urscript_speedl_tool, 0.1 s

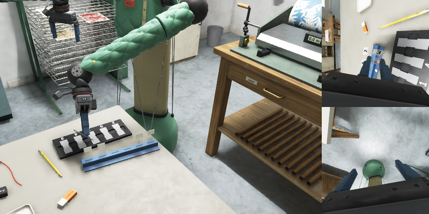R -426 475 1269, 0 100 0, -96 0 29, 110. L -238 624 759, 17 74 -66, -31 67 67, 25. Camera 717, 2 56 83, 100 -4 0

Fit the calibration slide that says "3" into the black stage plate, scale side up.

speedl(in_tool([0.000, 0.000, 0.000, 0.00, 0.00, 0.00]), a=5) # right
rq_move(0) # right
speedl(in_tool([0.039, 0.020, -0.001, -0.10, 0.00, 0.67]), a=5) # left
rq_move(209) # left
